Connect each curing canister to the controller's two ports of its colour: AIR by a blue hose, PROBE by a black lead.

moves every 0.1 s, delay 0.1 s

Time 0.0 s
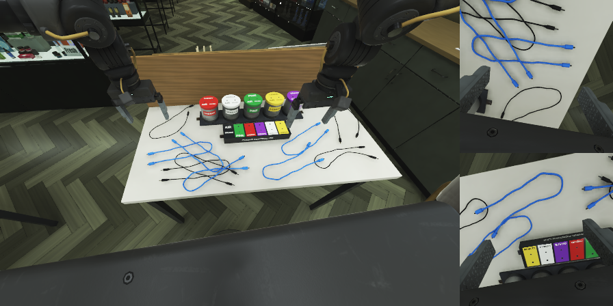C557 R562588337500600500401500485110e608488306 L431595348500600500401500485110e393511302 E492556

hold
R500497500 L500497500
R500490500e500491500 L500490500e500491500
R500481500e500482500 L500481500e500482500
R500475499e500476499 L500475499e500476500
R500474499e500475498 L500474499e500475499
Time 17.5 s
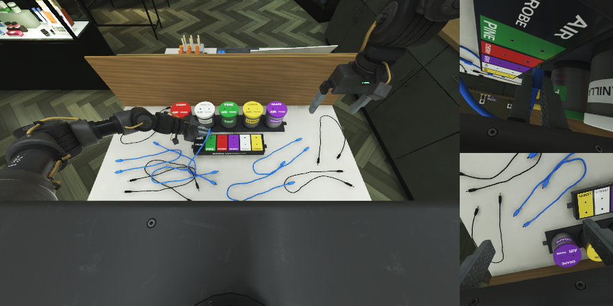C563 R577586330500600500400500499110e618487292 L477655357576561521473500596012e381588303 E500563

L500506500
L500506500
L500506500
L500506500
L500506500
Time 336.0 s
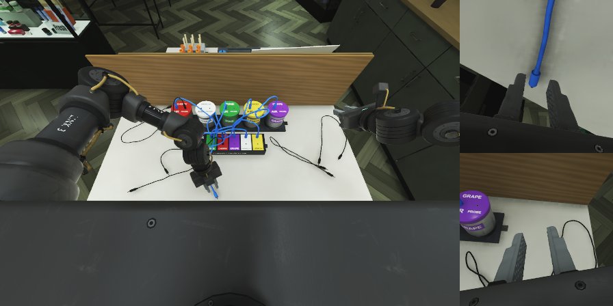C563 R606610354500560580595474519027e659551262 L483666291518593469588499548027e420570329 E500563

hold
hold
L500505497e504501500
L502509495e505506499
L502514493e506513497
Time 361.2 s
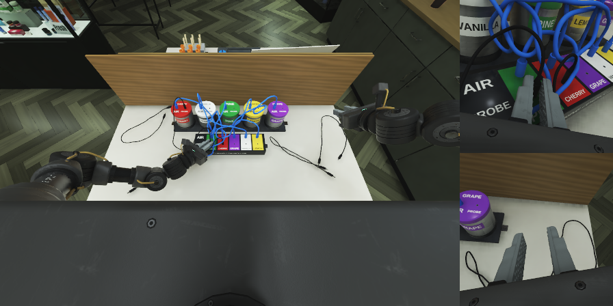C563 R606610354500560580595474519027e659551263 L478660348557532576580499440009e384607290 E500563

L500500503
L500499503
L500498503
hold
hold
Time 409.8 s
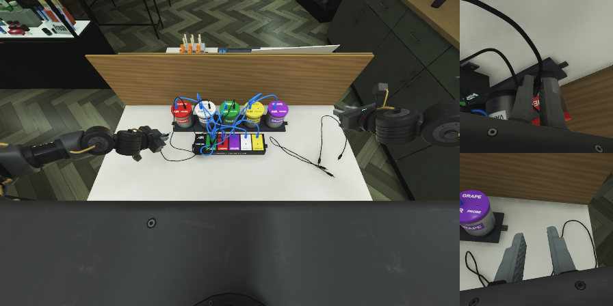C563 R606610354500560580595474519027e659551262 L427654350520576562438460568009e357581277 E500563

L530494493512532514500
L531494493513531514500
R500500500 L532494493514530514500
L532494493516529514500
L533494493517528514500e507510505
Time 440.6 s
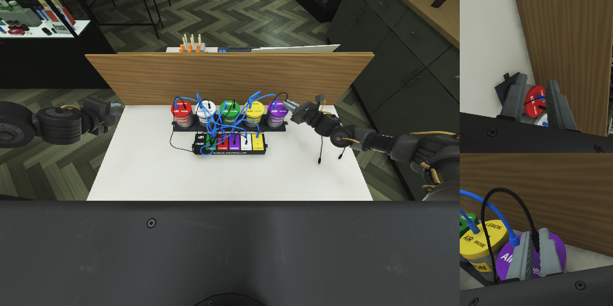C563 R567636389440520577579500561009e636585292 L396610352500559581541427554024e344553257 E500563

R500507500
hold
R500505500499500500500
hold
hold
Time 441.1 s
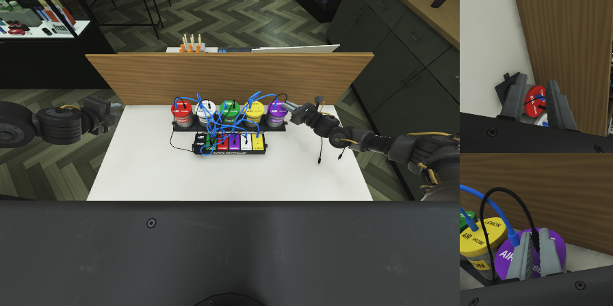C563 R567637389440520577579500561009e636586292 L396610352500559581541426554024e344553257 E500563

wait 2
R500505500499500499500
R500507500
R500510500498500499500
R501511500
R501512501
R500513500498500498500
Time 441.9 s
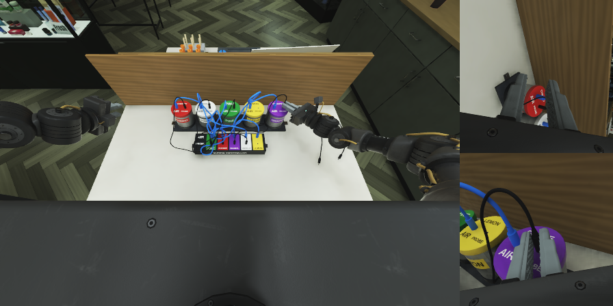C563 R567638390440520577579500561009e635587293 L396610352500559581541426554024e344553258 E500563

R500514500497500498500
R500516500
R501518500496500498500
R500520500
R500522500
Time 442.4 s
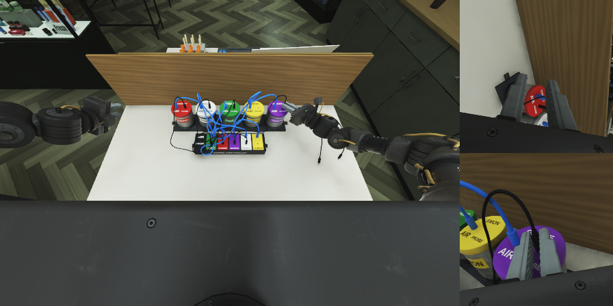C563 R567638390440519578579500561009e635588294 L396609352500559581541426554024e345553259 E500563

R501524500495500497500
R501525501
R501525501
R501526500
R501528500
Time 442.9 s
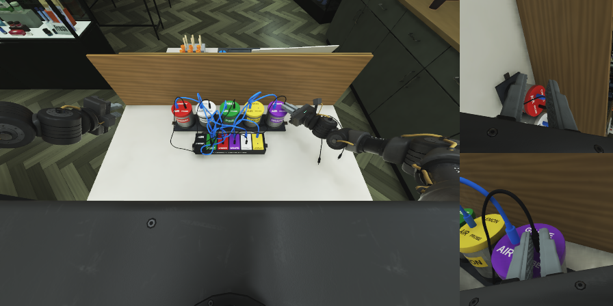C563 R567640391440519578579500561009e634589294 L396609352500559581541426554024e345553259 E500563

R501504505499500500500
hold
R501504505
hold
hold
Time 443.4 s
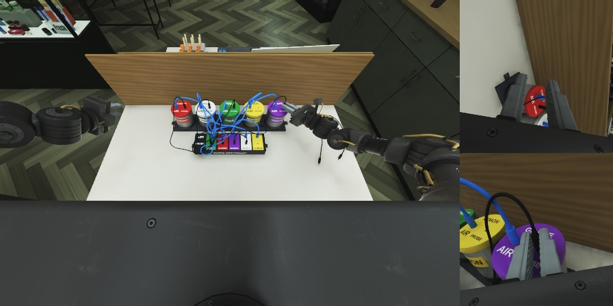C563 R567639390439519577579501562009e634588293 L396609352500559581541426554024e344553258 E500563

hold
R501502505
R501501505
hold
hold
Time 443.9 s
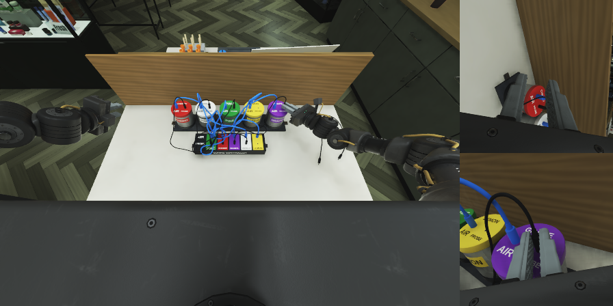C563 R567639390439519577579501562009e634588293 L396609352500559581541426554024e344553258 E500563

hold
R500501501500500500500
hold
hold
hold
R500500500
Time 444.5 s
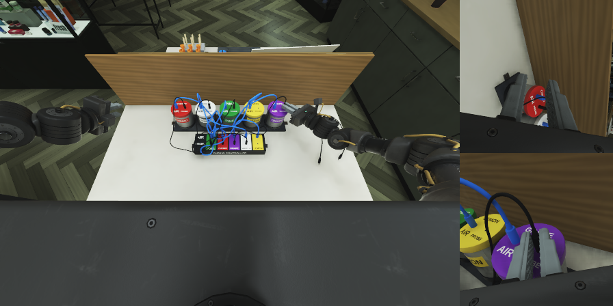C563 R567639389439519577578501562009e635588292 L396609352500559581541426554024e344553257 E500563

hold
hold
hold
R500500500500500500515
hold
hold
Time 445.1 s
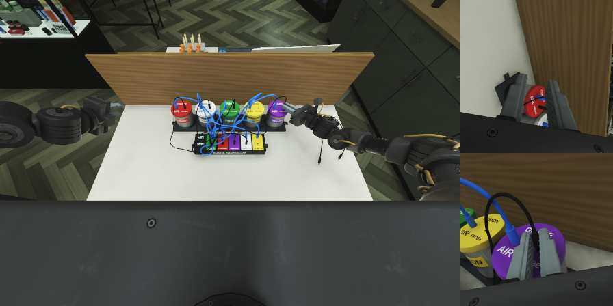C563 R567639389439519577579501562019e635588292 L396610352500559581541427554024e344553257 E500563

hold
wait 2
R506497496500501500500
R512494490
R521491478499501501500
R529490467497501502500
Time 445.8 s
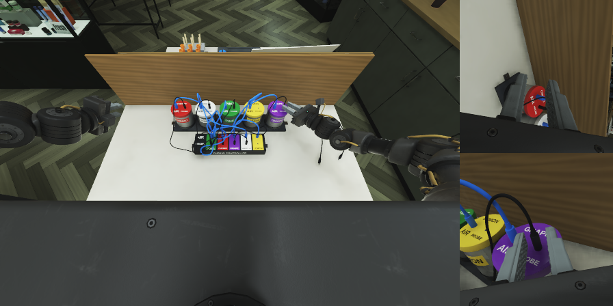C563 R570638386440519578579501561024e639585287 L396610352500559580541427554024e344553257 E500563

R536492460490501504500
R539496459483501505500
R539502462476502504500
R539506466472504504500
R538509470468506503500
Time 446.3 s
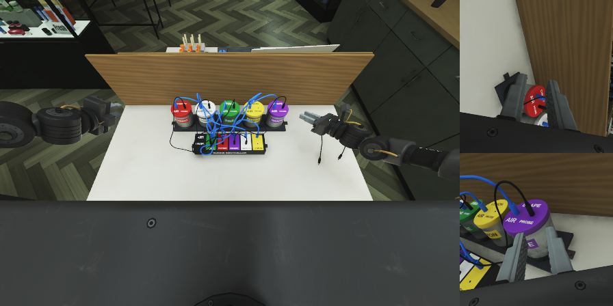C563 R589636367441536572581521555024e653570271 L396610352500559581541426554024e344553257 E500563

R538512473467508503500
R536513477467511501500
R536514480467513500500
R535514482467515499500
R536515483467516498500
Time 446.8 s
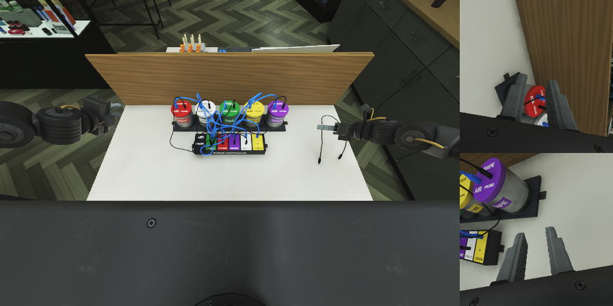C563 R607642355451570552586546520024e657560267 L396610352500559581541426554024e344553257 E500563

R535516484468517496500e494492521
R535516485469518495500
R536517485470519494500
R536519485470519493500
R536521485471519491500
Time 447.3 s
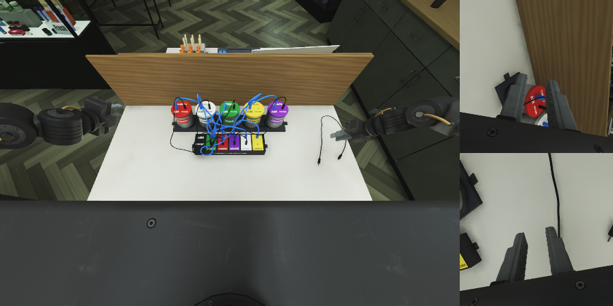C563 R626651346468593520587537468024e653559278 L396610352500559580541427554024e344553257 E500563

R536523485473519489500
R533526485476517489500
R528526487481513491500
R518523491487508494500
R508518495494504496500
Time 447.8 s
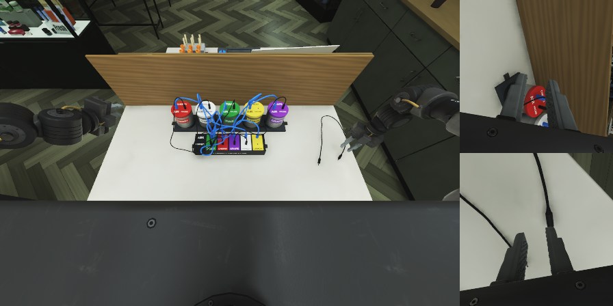C563 R642663339484598488576504436024e640566296 L396610352500559580541427554024e344553257 E500563

R502510498498501498500
hold
hold
hold
hold
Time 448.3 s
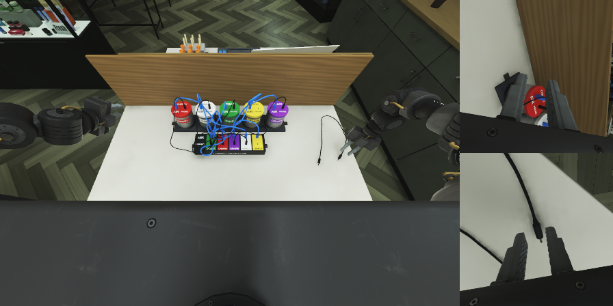C563 R643667338486598485575501434024e639567298 L396610352500559581541427554024e344553257 E500563

hold
hold
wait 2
R499504499
R498509497499500500500
R497514496
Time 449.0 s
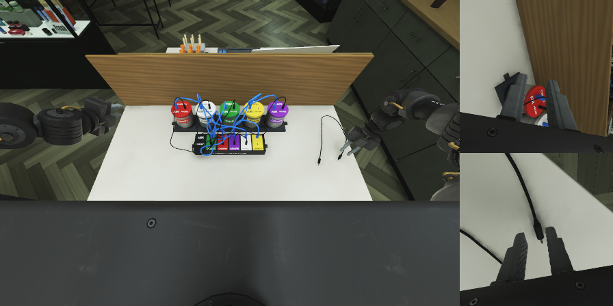C563 R643668338486598484575500434024e638568298 L396610352500559581541427554024e344553257 E500563

R497515496
R498513497
R499510498
R499506499
hold
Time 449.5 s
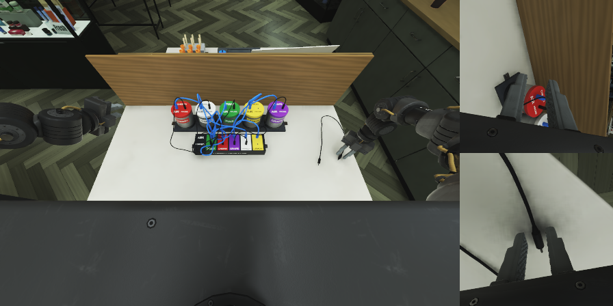C563 R642674336486598484575500434024e637572298 L396610352500559581541427554024e344553257 E500563

R500501500
hold
hold
hold
R500500500500500500476
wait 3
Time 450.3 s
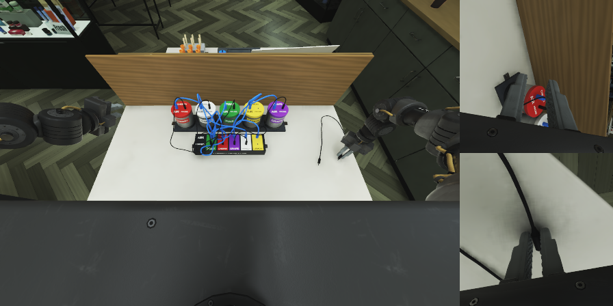C563 R642675336486598484575500434009e637572299 L396610352500559581541427554024e344553257 E500563

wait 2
R498493501
R494485501501499500500
R484476503504495501500
R475472504508490503500
R466472506514485505500e525478473
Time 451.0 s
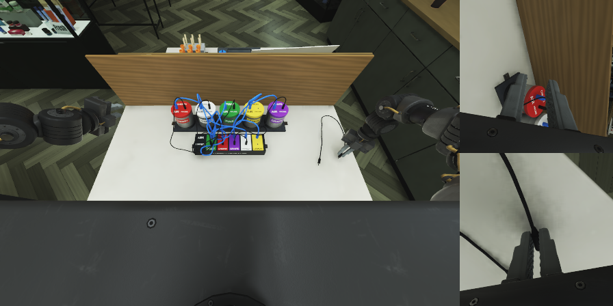C563 R637668337486598487578503438009e642566293 L396610352500559580541427554024e344553257 E500563

R461475506518482506500
R457479506521480507500
R456482507524478507500
R456487505525478507500
R456489504525479506500
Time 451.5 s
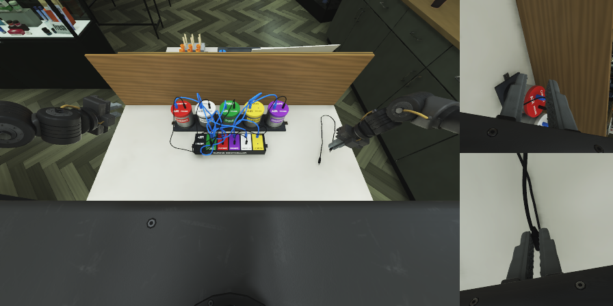C563 R617656340476596515592527473009e653560278 L396609352500559581541426554024e344553257 E500563

R455491504526480505500
R454493504527480505500
R453495503528481504500
R452495502528482504500
R450497501529484503500
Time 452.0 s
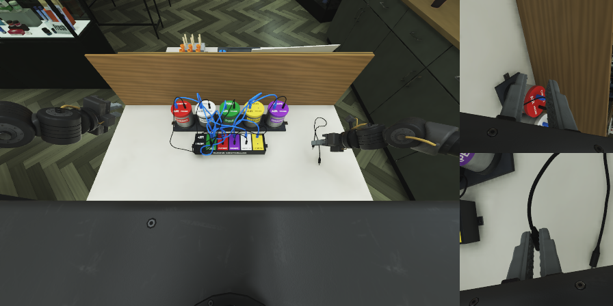C563 R594652342459580545591535521009e656564269 L396610352500559581541427554024e344553257 E500563

R450498500529486502500e494524501
R449498499529490501500e490530506
R448498500529493501500
R447499499528497500500
R447500499527500499500
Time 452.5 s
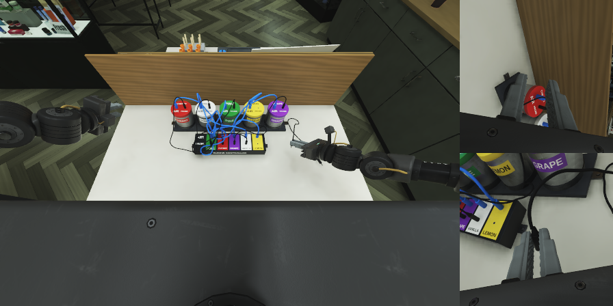C563 R568650342446550568583519552009e649581272 L396610352500559580541427554024e344553257 E500563

R446500501524504499500
R447501503521508499500
R453505508516510500500
R460508513511510501500e449550507
R473510515
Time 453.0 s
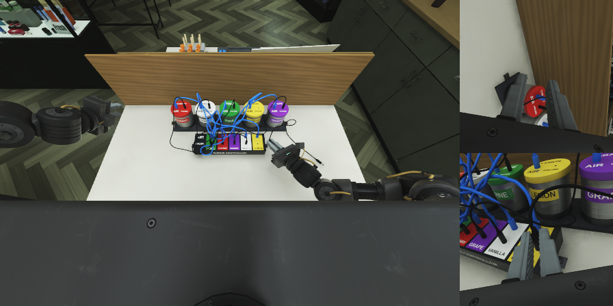C563 R542650344454523586588500547009e627611275 L396610352500559580541427554024e344553257 E500563

R485509512502503501500
R495506507
hold
hold
hold
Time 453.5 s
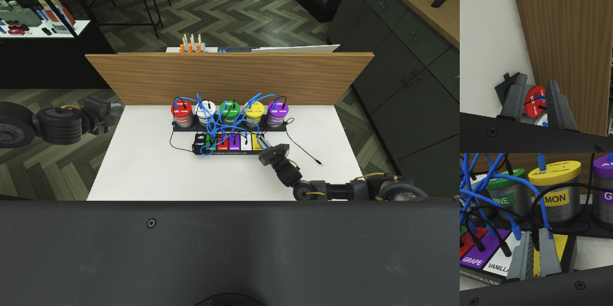C563 R537653348458520589590500543009e621615276 L396610352500559581541427554024e344553257 E500563

hold
R499501500
R499502500500500499500
R498503500
R498503500
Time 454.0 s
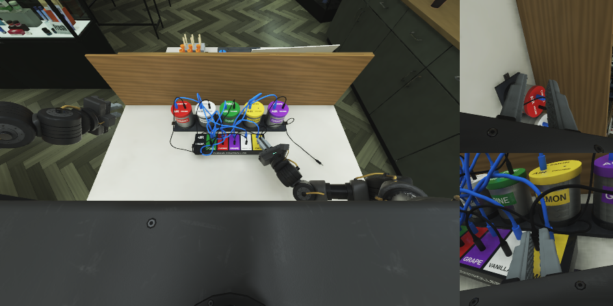C563 R536654348458520588590499543009e621615277 L396610352500559581541427554024e344553257 E500563

R499504500
R500506500
R501507499
R500506499
R500506500
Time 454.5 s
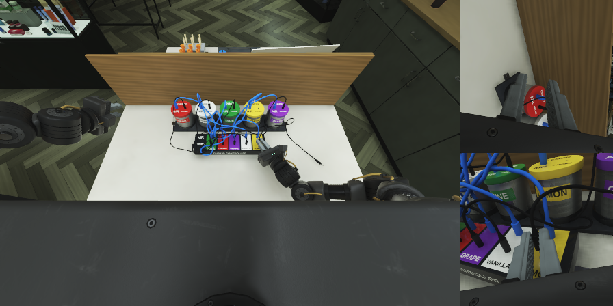C563 R536657348458520588590499543009e620617276 L396610352500559581541427554024e344553257 E500563

R500506500
R500505500
hold
hold
R500504500
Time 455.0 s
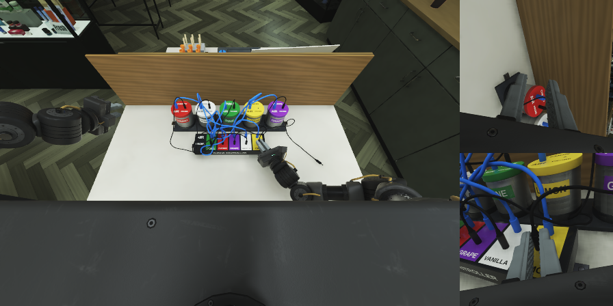C563 R536658348458519589590499543009e619617276 L396610352500559581541426554024e344553258 E500563

R500505500498500499500
R500507500
R500506500498500499500
R500507500
R500509500
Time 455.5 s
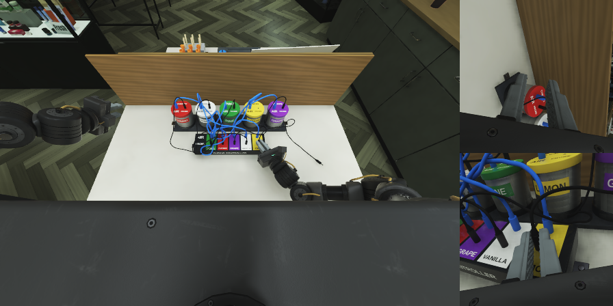C563 R536659349458520589590499543009e619617276 L396610352500559581541426554024e344553258 E500563

R500510500498499499500
R500511500497499498500
R500512500
R500514500
R500512500497500499500
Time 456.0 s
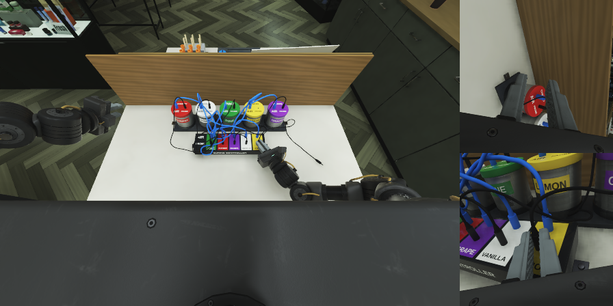C563 R536660349458520588590499543009e619618276 L396610352500559581541426554024e344553258 E500563

R500513500
R500515500496500498500
R500517500
R500519500
R500502503500500500500
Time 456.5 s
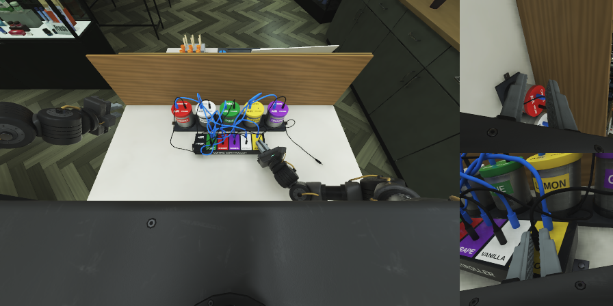C563 R536660349458520589590499543009e618618277 L396610352500559581541426554024e344553259 E500563

hold
R500502503
hold
hold
hold
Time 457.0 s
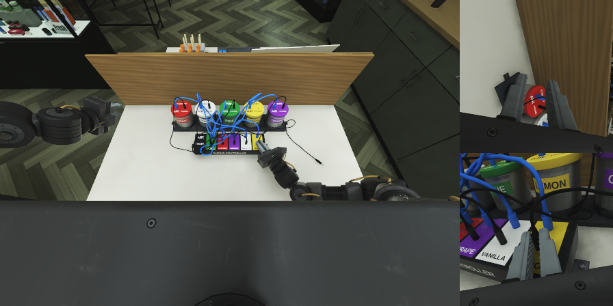C563 R536660349458520588590500543009e619618276 L396609352500559581541426554024e344553258 E500563

R500500503
R500498503
hold
hold
hold
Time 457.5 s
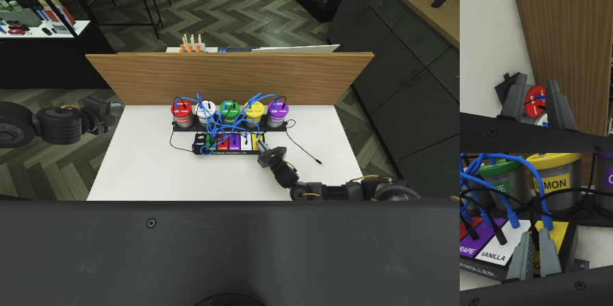C563 R536660348458521588590499543009e619617276 L396610352500559581541426554024e344553257 E500563

R500500500500500500500
hold
hold
hold
R500500500500500500516
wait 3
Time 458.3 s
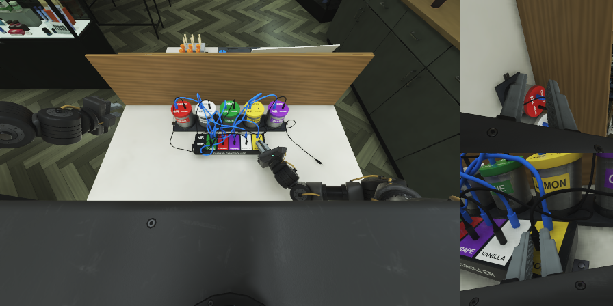C563 R536660348458521588590499543024e619617275 L396610352500559581541427554024e344553257 E500563

hold
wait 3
R504495495
R509490489
R519486484497496501500
R528485485493491501500
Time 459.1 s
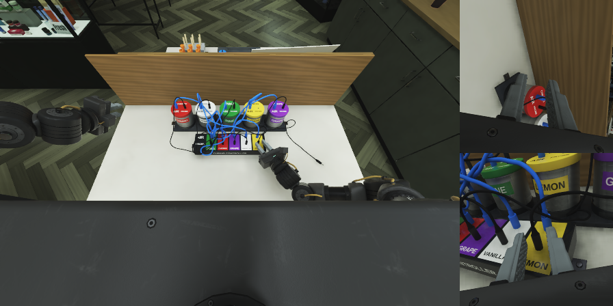C563 R538657345457521588590500544025e625614273 L396610352500559581541426554024e344553257 E500563

R537487492489486497500
R540492499487484493500
R542496502485484489500
R542500501484486486500
R543501499484488484500
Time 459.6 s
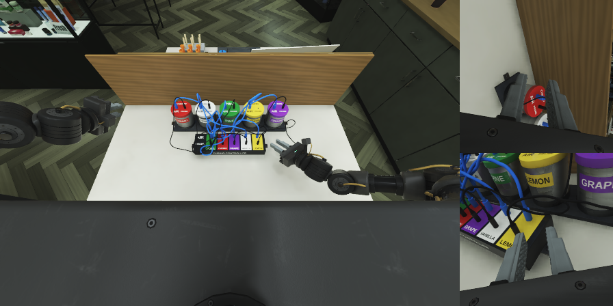C563 R557653343442543569577502563025e646585274 L396610352500559581541427554024e344553257 E500563

R542502497484490482500
R542503495483492480500e511460506
R541504494483494479500e505466511
R540506493482496478500
R541506492481497477500
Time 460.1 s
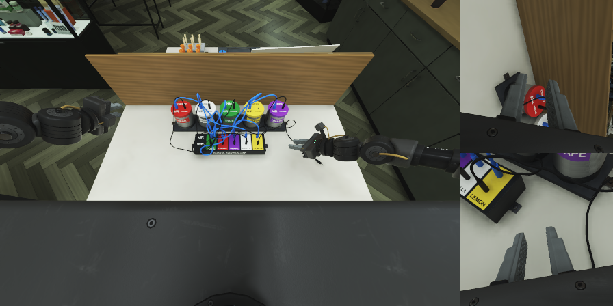C563 R578654341454576545568498574025e652566277 L396610352500559581541427554024e344553257 E500563

R541507490479499477500
R542508489478501476500
R541510488476503475500
R540512487475504475500
R536514487476506477500
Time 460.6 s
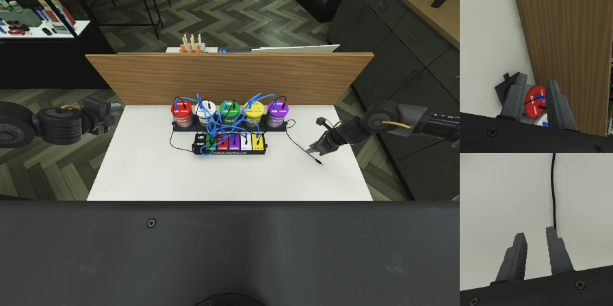C563 R598659335490599511567499574025e644560294 L396610352500559581541427554024e344553257 E500563

R531515487479506480500
R521514491486505487500
R512512494492503492500
R505507496
R501503498
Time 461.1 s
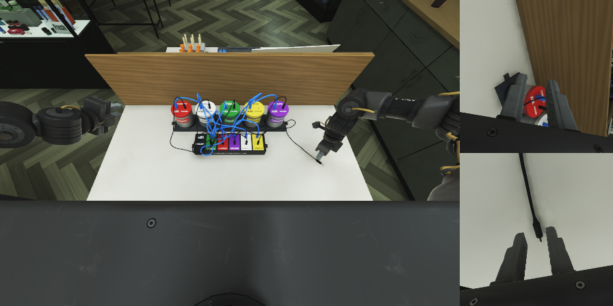C563 R610665330514598485573500568025e634564304 L396610352500559580541427554024e344553257 E500563

hold
hold
R501505500
R502510499
R502515498499500500500
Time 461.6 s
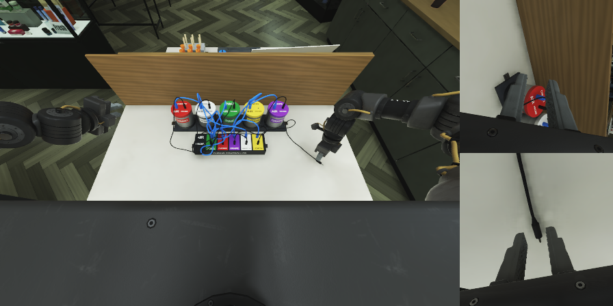C563 R610667330514598485573500568025e634565305 L396610352500559581541427554024e344553257 E500563

R502516498
R502514498e496504503
R501510498e498503501
R501506499
R501504499
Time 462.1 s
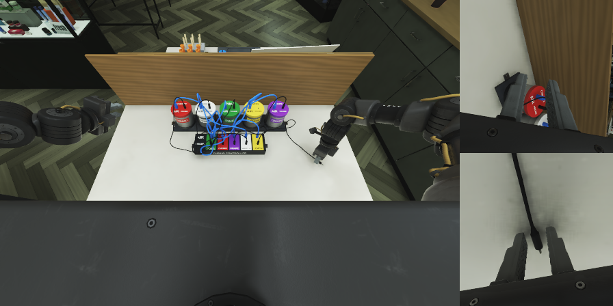C563 R611674329515598484573500568025e632568305 L396610352500559581541427554024e344553257 E500563

hold
hold
hold
R500500499500500500475
hold
hold
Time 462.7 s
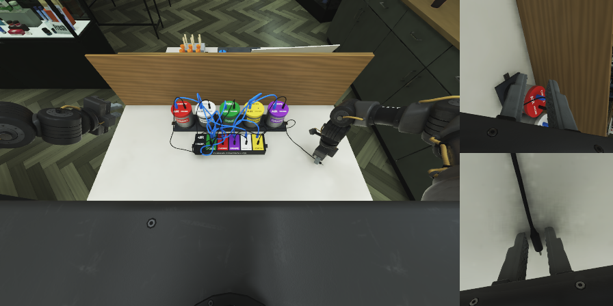C563 R611674329514598484573500568010e632568305 L396610352500559581541427554024e344553257 E500563

R500500500
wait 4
R498492501
R495483501501500500500
R486471504503500502500
R477463507506500505500
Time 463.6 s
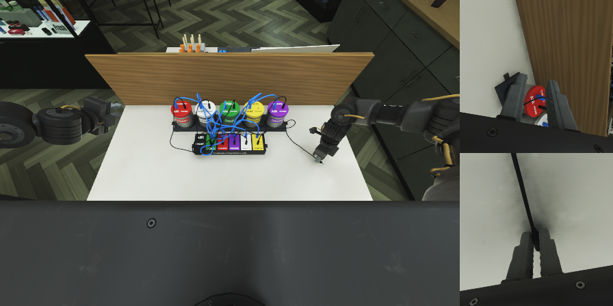C563 R610670329514598485573500568009e634565304 L396610352500559580541427554024e344553257 E500563

R468461511513498510500
R462464513519497516500
R458469515522497521500
R458472518523498523500
R457476520524500524500
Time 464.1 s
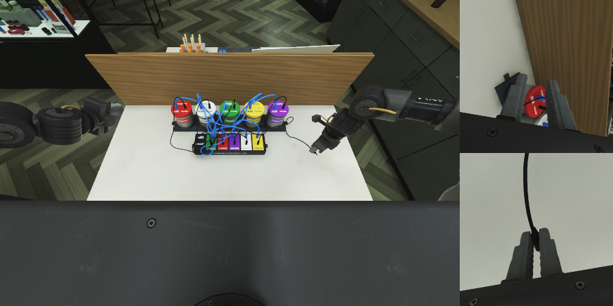C563 R592652336490599513571498571009e645559292 L396610352500559581541426554024e344553257 E500563

R456478521524502525500e519507466
R458480522522504525500
R459481524521506525500
R459482526520509523500
R460483528519511522500
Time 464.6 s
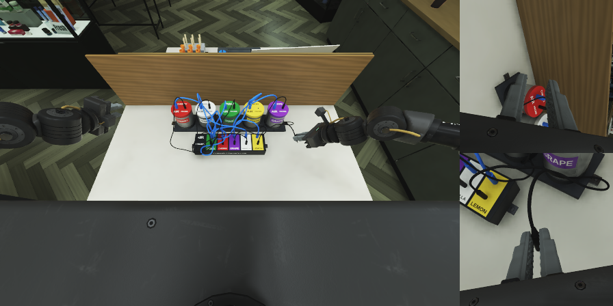C563 R570641346455575549575502566009e650566281 L396610352500559581541427554024e344553257 E500563

R461485531519513519500
R463486534519516517500
R464487537518518513500
R466488540518519510500e459554523
R467490544518520506500e448556527
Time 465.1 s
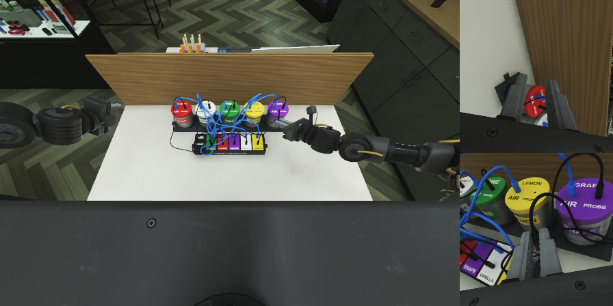C563 R551633363454541579588508547009e638587288 L396610352500559580541427554024e344553257 E500563

R471494547516519502500
R477499546513516499500
R483504542510512497500
R489507531506507497500
R494508520
